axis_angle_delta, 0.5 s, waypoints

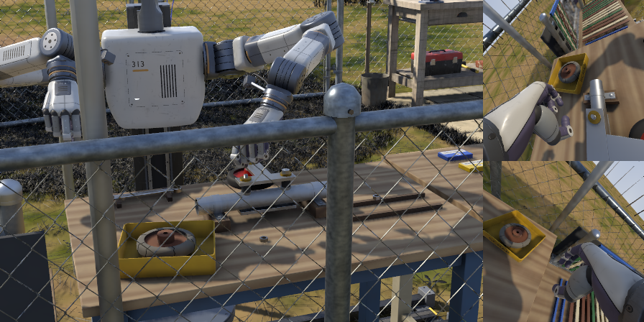R 609 -205 223, 0 0 -100, 100 0 0, 45, tips 15 17 124, 24 76 126, 6 77 125, -10 40 66, -21 39 59. L 638 181 148, -2 0 -100, -59 81 1, 12, tips 17 -28 107, 18 -66 108, 6 -43 74, -10 -40 66, -21 -39 60. Base. Camera 2090 -86 651, -94 16 -31, 17 98 -2

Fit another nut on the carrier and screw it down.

right position: 0.0 0.0 0.0; gripper: 4.5; thumb: 0.0 0.0 0.0; index: 0.0 0.0 0.0; middle: 0.0 0.0 0.0; ring: 0.0 0.0 -0.1; little: 0.0 0.0 -0.1
left position: 4.5 0.8 -0.8; rotation: 0.00 -0.02 1.00 50.0; gripper: 1.1; thumb: 0.0 -0.1 0.0; index: 0.0 0.0 0.0; middle: 0.0 0.0 0.0; ring: 0.0 0.0 0.0; little: 0.0 0.0 0.0
base: 0.0 0.0 0.0
